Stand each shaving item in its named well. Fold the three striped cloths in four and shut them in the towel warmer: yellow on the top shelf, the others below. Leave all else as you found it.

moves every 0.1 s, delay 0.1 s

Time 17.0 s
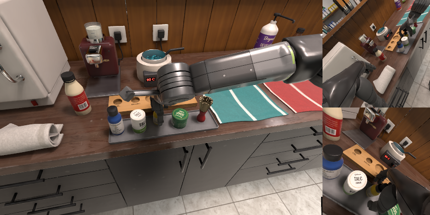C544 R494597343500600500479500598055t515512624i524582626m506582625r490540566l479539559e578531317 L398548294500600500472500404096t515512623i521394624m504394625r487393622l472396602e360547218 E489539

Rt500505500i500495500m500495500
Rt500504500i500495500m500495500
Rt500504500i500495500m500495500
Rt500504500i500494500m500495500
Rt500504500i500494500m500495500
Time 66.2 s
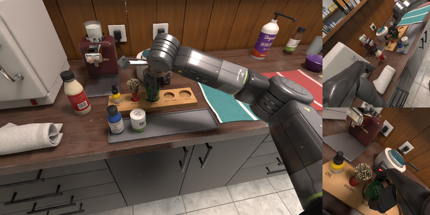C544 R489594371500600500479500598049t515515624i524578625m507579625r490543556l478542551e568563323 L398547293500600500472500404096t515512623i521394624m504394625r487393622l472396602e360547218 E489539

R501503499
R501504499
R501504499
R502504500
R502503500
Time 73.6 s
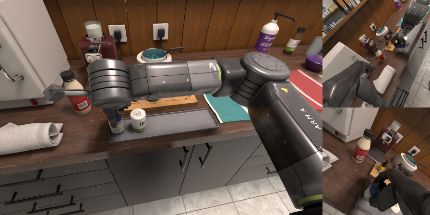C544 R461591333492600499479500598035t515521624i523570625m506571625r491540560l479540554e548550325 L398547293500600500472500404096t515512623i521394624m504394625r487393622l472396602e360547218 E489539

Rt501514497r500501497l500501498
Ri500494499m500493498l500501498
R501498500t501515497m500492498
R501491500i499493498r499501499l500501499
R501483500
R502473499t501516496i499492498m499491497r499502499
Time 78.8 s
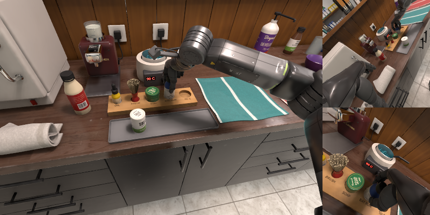C544 R505590374492600498479500598034t515521624i524569625m506571625r490543556l478542551e585556318 L398547293500600500472500404096t515512623i521394624m504394625r487393622l472396602e360547218 E489539

hold
R501499499t501513498i499495499m500493498
Rt500504499i500498499m500498499
Rt500499500i500501500m500501500
Rt500499500i500501500m500501500
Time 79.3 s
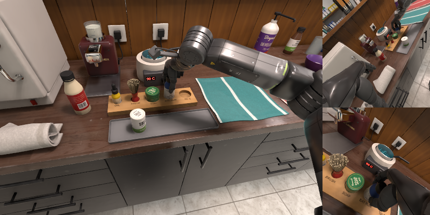C544 R505590374492600498479500598036t515520624i524570625m506571625r490543556l478542551e585556318 L398547293500600500472500404096t515512623i521394624m504394625r487393622l472396602e360547218 E489539

Rt500499500i500502500m500502500
Rt500498500i500502500m500502500
Rt500495500i500506500m500506500r500499501l500499501
Rt500490500i500511500m500510500r500497503l500500503
Rt500488500i500515500m500513500r500498506l501498505
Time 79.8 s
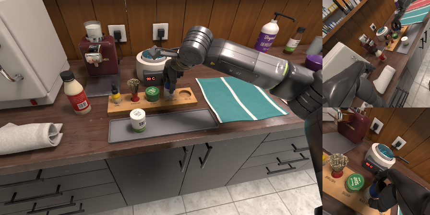C544 R505590374492600498479500598045t515516625i524575625m506577625r490542557l478541552e585556318 L398547293500600500472500404096t515512623i521394624m504394625r487393622l472396602e360547218 E489539

Rr500499504l500499503
Rt500496500r500500503l501498505
Rr500500502
R501498499r500500502
R501492499r500500502
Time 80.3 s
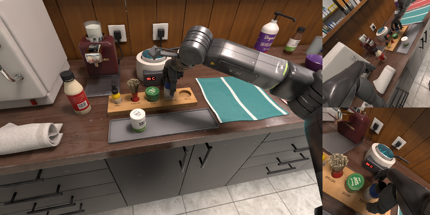C544 R505590374492600498479500598067t515505625i524588625m506588625r490540563l479539558e585556318 L398547293500600500472500404096t515512623i521394624m504394625r487393622l472396602e360547218 E489539

R501483499r500500502l500500501
R501474500r500500502
R501468499
R499463496500499499500
R496464492
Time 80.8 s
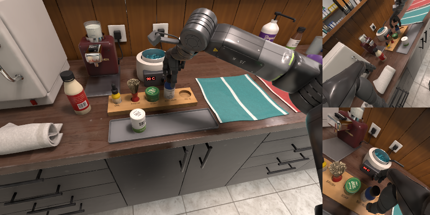C544 R505579374492600498479500598067t515505625i524588625m506588625r490540566l478539560e584552318 L398547293500600500472500404096t515512623i521394624m504394625r487393622l472396602e360547218 E489539

R490476481500500498500
R483491470500500498500
R479501463500500497500
R479502463500500497500
R479502463501500497500
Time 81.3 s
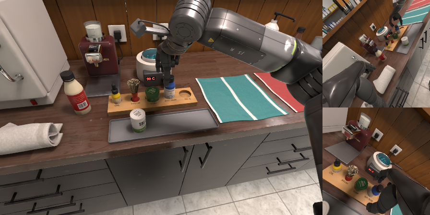C544 R498572362496600499479500598067t515505625i524588625m506588625r490540566l478539560e580546319 L398547293500600500472500404096t515512623i521394624m504394625r487393622l472396602e360547218 E489539

R479502463
R478503464500500498500
R478505464500500498500
R477510467500500498500
R478517472
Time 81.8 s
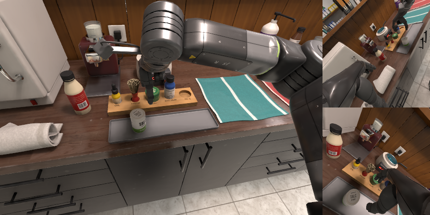C544 R486574343500600500479500598067t515505625i524588625m506588625r490540566l478539560e571543322 L398547293500600500472500404096t515512623i521394624m504394625r487393622l472396602e360547218 E489539

R482526479
R489531486
R495532493
R499528497
R501521499
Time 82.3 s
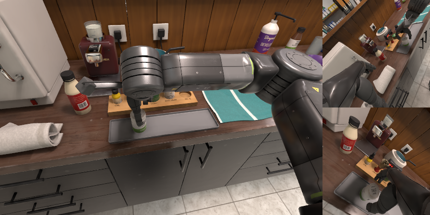C544 R479589336501600500479500598067t515505625i524588625m506588625r490540566l478539560e563548324 L398547293500600500472500404096t515512623i521394624m504394625r487393622l472396602e360547218 E489539

R501514499
R501507500
hold
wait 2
Rt500504500i500494500m500495500
hold
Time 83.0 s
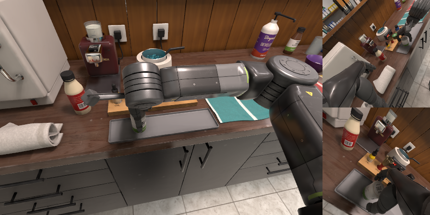C544 R479594336500600500479500598067t515505625i524588625m506588625r490540566l478539560e563551325 L398547293500600500472500404096t515512623i521394624m504394625r487393622l472396602e360547218 E489539

Rt500504500i500494500m500495500
Rt500504500i500495500m500495500
Rt500504500i500495500m500495500
Rt500504500i500495500m500495500
Rt500504500i500495500m500495500
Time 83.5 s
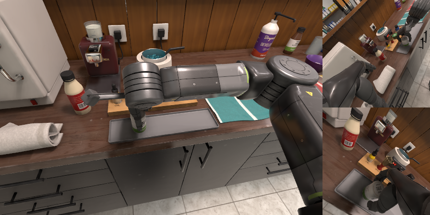C544 R479594336500600500479500598053t515511625i524579625m506580625r490540566l478539560e563551324 L398547293500600500472500404096t515512623i521394624m504394625r487393622l472396602e360547218 E489539

Rt500504500i500495500m500495500
R501499499t500504500i500495500m500495500
Rt500504500i500495500m500495500
Rt500502500i499499500m500499500
Rt500509499i499497500m500497499r500500499l500500499
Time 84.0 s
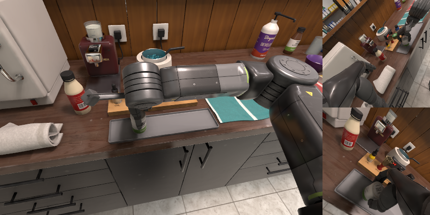C544 R479594336500600500479500598043t515515625i524572626m506573626r490540566l478539560e563551324 L398547293500600500472500404096t515512623i521394624m504394625r487393622l472396602e360547218 E489539

Rt501515498i499495499m500494498r500500497l501500497
Rt501517497i499493498m500493497
Rt501518497i499491498m500490497r500500497l501501497
Rr500500497l501501497
hold
Rr500501497l500500498
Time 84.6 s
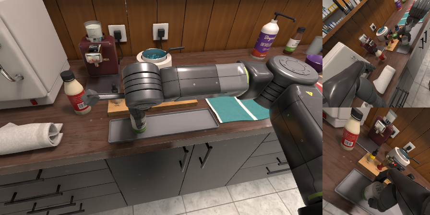C544 R479594336500600500479500598040t516517625i524572625m506573625r490540561l479540555e563551324 L398547293500600500472500404096t515512623i521394624m504394625r487393622l472396602e360547218 E489539

hold
Rr500501497l500500498
hold
R501498499
R502491500r500501499l500501499
R503483500
R506475502
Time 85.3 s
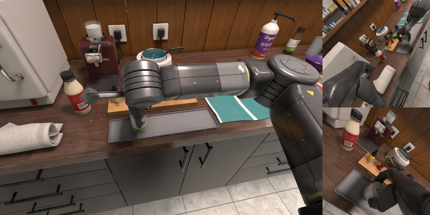C544 R479592336500600500479500598040t516517625i524572625m506573625r490541557l478541552e563551324 L398547293500600500472500404096t515512623i521394624m504394625r487393622l472396602e360547218 E489539

R511472504r499501499l500501499
R523478510
R534489515
R541497517
R541498517
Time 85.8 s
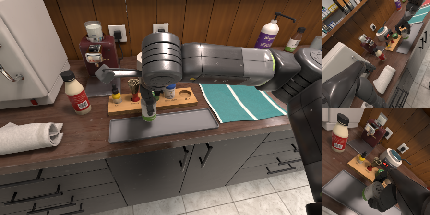C544 R489583341500600500479500598040t516517625i524572625m506573625r490542556l478542551e572546322 L398547293500600500472500404096t515512623i521394624m504394625r487393622l472396602e360547218 E489539

R541498517
R540497517
R540498517
R541498518
R541498518
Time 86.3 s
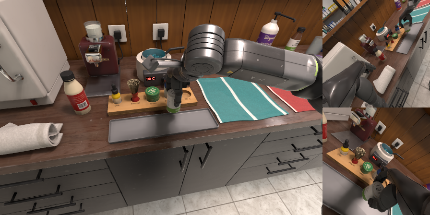C544 R510583350500600500479500598040t516517625i524572625m506573625r490542556l478542551e591549315 L398547293500600500472500404096t515512623i521394624m504394625r487393622l472396602e360547218 E489539

R538498520
R526498528
R512498537
R502499542
R499500542
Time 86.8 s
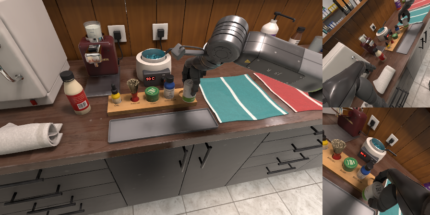C544 R522582364500600499479501598040t516517625i524572625m506573625r490542556l478542551e599551309 L398547293500600500472500404096t515512623i521394624m504394625r487393622l472396602e360547218 E489539

R499505534
R499510524
R500513512
R500511503
R501506499
